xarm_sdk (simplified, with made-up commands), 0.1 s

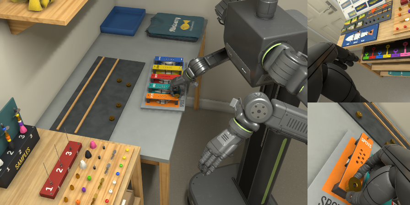R 273 -246 885, 0 0 -100, 88 -48 0, 12, tips 11 22 104, 14 54 105, 6 38 53, -9 36 47, -18 35 43. L 380 390 1194, 0 0 -100, -99 -17 0, 81, tips 13 10 103, 18 -89 104, 3 -90 105, -11 -90 102, -24 -88 86. Base. Camera 698 927 1963, -19 -72 -67, -96 27 -2
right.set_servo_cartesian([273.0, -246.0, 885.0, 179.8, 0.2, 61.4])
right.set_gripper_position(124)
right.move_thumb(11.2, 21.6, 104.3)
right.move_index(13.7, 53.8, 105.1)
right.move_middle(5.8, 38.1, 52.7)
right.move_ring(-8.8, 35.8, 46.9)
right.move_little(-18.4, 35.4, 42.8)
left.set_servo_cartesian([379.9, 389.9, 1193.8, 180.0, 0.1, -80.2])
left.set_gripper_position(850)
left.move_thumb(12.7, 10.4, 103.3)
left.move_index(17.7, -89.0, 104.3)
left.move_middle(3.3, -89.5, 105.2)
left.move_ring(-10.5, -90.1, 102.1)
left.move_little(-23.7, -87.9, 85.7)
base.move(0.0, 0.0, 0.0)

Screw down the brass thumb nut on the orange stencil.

right.set_servo_cartesian([272.9, -246.4, 885.0, 179.9, -0.5, 61.4])
right.set_gripper_position(0)
right.move_thumb(12.2, 23.1, 103.8)
right.move_index(13.7, 52.9, 104.6)
right.move_middle(5.8, 38.1, 52.6)
right.move_ring(-9.0, 36.0, 46.5)
right.move_little(-18.0, 34.6, 42.9)
left.set_servo_cartesian([379.9, 390.0, 1193.7, 180.0, 0.2, -80.2])
